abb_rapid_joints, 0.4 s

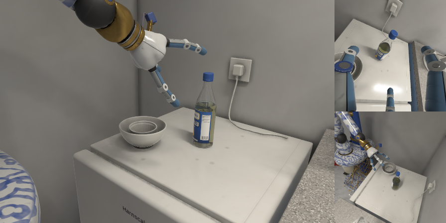R joints -84 6 -9 124 -37 -5 126, 187 533 1103, 17 80 -57, 98 -20 1, 142, tips 0 -82 146, 71 41 147, -71 41 146. Torso joints 531. Camera 554 37 1226, -59 73 -34, 78 63 3
MoveAbsJ [-84.3,5.5,-9.2,123.6,-37.2,-5.0,125.6], vmax, fine, tool0;
g_MoveTo 142.1;
Set_thumb [0.0,-82.5,146.4];
Set_index [70.8,40.8,146.9];
Set_middle [-70.8,41.2,146.3];
Set_torso [531.5];

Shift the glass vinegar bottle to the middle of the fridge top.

Stop;
